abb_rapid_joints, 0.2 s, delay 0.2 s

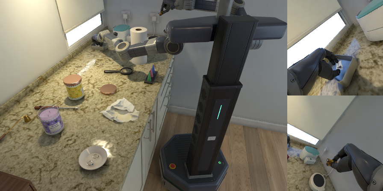R joints -1 110 -84 84 40 -56 72, 537 213 297, 53 37 -76, 63 43 65, 0, tips 15 37 125, 18 50 125, 6 45 63, -10 43 56, -22 42 51. L joints 67 76 -72 38 72 -28 -5, 619 699 28, 36 19 -91, -80 -43 -41, 20, tips 15 -29 124, 23 -65 125, 6 -65 125, -10 -40 66, -21 -39 58. Torso joints 539. Base. Camera -930 459 678, 79 -6 -61, -8 -100 -1
T_ROB_R: MoveAbsJ [-0.9,110.0,-84.5,83.7,40.0,-55.6,71.8], vmax, fine, tool0;
T_ROB_R: g_MoveTo 0.0;
T_ROB_R: Set_thumb [14.8,36.6,125.2];
T_ROB_R: Set_index [17.8,49.5,125.2];
T_ROB_R: Set_middle [6.2,44.7,62.6];
T_ROB_R: Set_ring [-9.6,42.8,55.8];
T_ROB_R: Set_little [-21.9,42.0,50.8];
T_ROB_L: MoveAbsJ [66.8,75.5,-72.0,38.2,71.7,-28.1,-5.1], vmax, fine, tool0;
T_ROB_L: g_MoveTo 20.5;
T_ROB_L: Set_thumb [15.1,-29.1,124.3];
T_ROB_L: Set_index [23.5,-64.7,125.2];
T_ROB_L: Set_middle [6.0,-64.5,125.2];
T_ROB_L: Set_ring [-9.8,-40.1,65.8];
T_ROB_L: Set_little [-21.3,-39.3,58.0];
Set_torso [539.5];
Set_base [0.0,0.0,0.0];

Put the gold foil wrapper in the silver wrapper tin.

T_ROB_R: MoveAbsJ [-0.9,110.0,-84.4,83.8,40.0,-55.6,71.9], vmax, fine, tool0;
T_ROB_R: Set_thumb [16.4,55.5,118.4];
T_ROB_R: Set_index [19.7,33.6,118.3];
T_ROB_R: Set_middle [6.2,44.7,63.0];
T_ROB_R: Set_ring [-10.1,42.4,56.0];
T_ROB_R: Set_little [-21.6,42.0,50.7];
T_ROB_L: MoveAbsJ [68.4,78.4,-72.2,41.9,67.9,-31.9,1.9], vmax, fine, tool0;
T_ROB_L: Set_thumb [15.0,-29.3,124.3];
T_ROB_L: Set_index [23.4,-64.5,125.2];
T_ROB_L: Set_middle [6.1,-64.7,125.7];
T_ROB_L: Set_ring [-9.9,-40.2,65.1];
T_ROB_L: Set_little [-21.3,-39.3,60.0];
